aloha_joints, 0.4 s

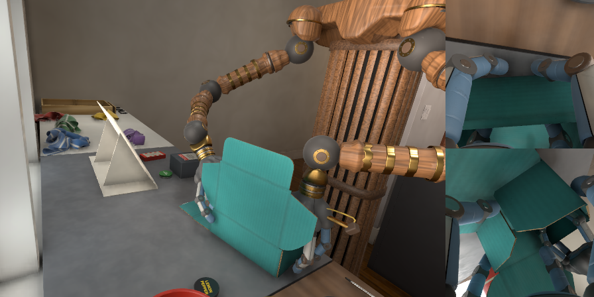R joints 41 60 -105 92 98 -47 -60, 609 57 915, -11 71 -70, -10 69 72, 92, tips 0 -51 180, 96 4 179, 0 60 179, -78 3 179. L joints 66 63 -111 114 54 -82 -70, 556 276 885, 5 1 -100, 57 82 4, 59, tips 0 36 179, 36 0 179, 0 -43 179, -40 0 179. Torso joints 476. Base. Camera 1061 599 1323, -57 -77 -29, -82 56 11
[1.161, 1.104, -1.942, 1.991, 0.939, -1.431, -1.216, 0.30, 0.000, 0.036, 0.179, 0.036, 0.000, 0.179, 0.000, -0.043, 0.179, -0.040, 0.000, 0.179, 0.723, 1.045, -1.831, 1.605, 1.711, -0.826, -1.046, 0.47, 0.000, -0.051, 0.180, 0.096, 0.004, 0.179, 0.000, 0.060, 0.179, -0.078, 0.003, 0.179, 0.476, 0.000, 0.000, 0.000]

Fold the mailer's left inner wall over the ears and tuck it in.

[1.158, 1.103, -1.942, 1.992, 0.938, -1.432, -1.214, 0.29, 0.000, 0.036, 0.179, 0.036, 0.000, 0.179, 0.000, -0.040, 0.178, -0.039, 0.000, 0.179, 0.723, 1.042, -1.830, 1.603, 1.712, -0.826, -1.052, 0.51, 0.000, -0.060, 0.181, 0.090, 0.002, 0.180, 0.000, 0.060, 0.179, -0.074, 0.001, 0.180, 0.476, 0.000, 0.000, 0.000]
